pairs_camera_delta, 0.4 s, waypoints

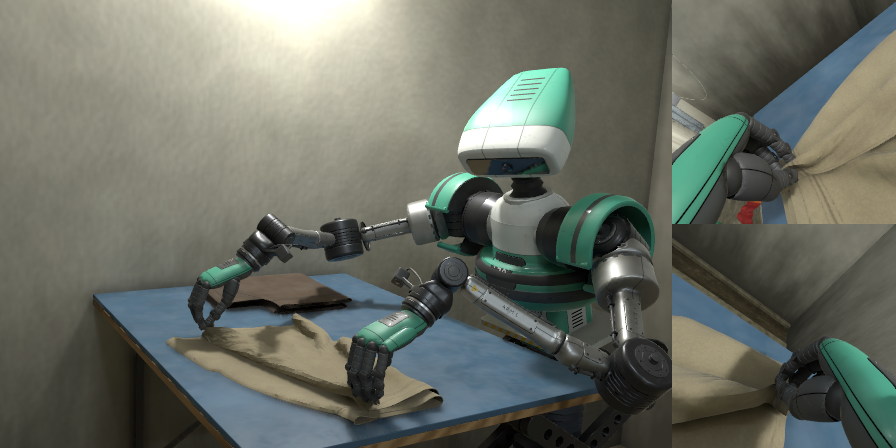R -245 195 1450, -20 98 8, -87 -14 -46, 0, tips 18 57 119, 21 67 125, 4 58 124, -12 60 121, -27 62 110. L 48 259 1150, -19 98 7, 84 13 52, 0, tips 17 -43 124, 23 -60 126, 2 -55 125, -12 -51 121, -27 -53 109. Base. Camera 1270, 5 -99 -15

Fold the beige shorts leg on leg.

R: position x=-2 y=+8 z=+1 rotation rx=-0.1 ry=-0.1 rz=+0.7 grip=+24 thumb thumb_x=-3 thumb_y=-31 thumb_z=+6 index index_x=+0 index_y=+3 index_z=+1 middle middle_x=+0 middle_y=+12 middle_z=+1 ring ring_x=+0 ring_y=+9 ring_z=+0 little little_x=+0 little_y=+9 little_z=+0 | L: position x=-2 y=+7 z=+0 rotation rx=-0.6 ry=-0.4 rz=+0.3 grip=+24 thumb thumb_x=-2 thumb_y=+18 thumb_z=+0 index index_x=-2 index_y=-9 index_z=+0 middle middle_x=+1 middle_y=-13 middle_z=+0 ring ring_x=+0 ring_y=-13 ring_z=+0 little little_x=+0 little_y=-16 little_z=+0 | base forward=+0 left=+0 turn_left=+0.0
